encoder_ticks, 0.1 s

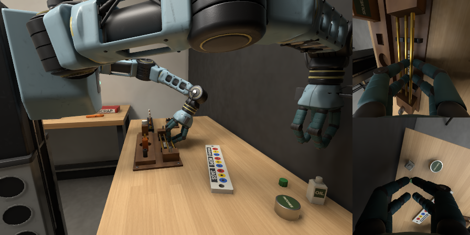R joints 101 52 -107 62 -80 86 8, 566 -419 152, 0 0 -100, -100 -1 0, 3, tips 19 -10 130, 19 9 128, -19 10 128, -19 -9 128. L joints 86 4 -111 67 -62 91 44, 388 15 37, -51 14 -85, 82 -21 -53, 2, tips 19 9 130, 19 -9 130, -19 -10 131, -19 8 131. Torso joints 672. Base. Camera 105 -625 309, 42 87 -25, 90 -43 -1
3202,2642,830,2757,1136,3026,2144,3,19,-10,130,19,9,128,-19,10,128,-19,-9,128,3027,2091,788,2811,1342,3089,2552,2,19,9,130,19,-9,130,-19,-10,131,-19,8,131,672,0,0,2048

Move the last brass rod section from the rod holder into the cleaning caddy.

3202,2642,830,2757,1136,3026,2144,0,19,14,116,19,-23,106,-19,-23,105,-19,24,105,3014,2084,782,2796,1335,3081,2544,0,19,2,127,19,2,125,-19,2,125,-19,-3,125,672,0,0,2048
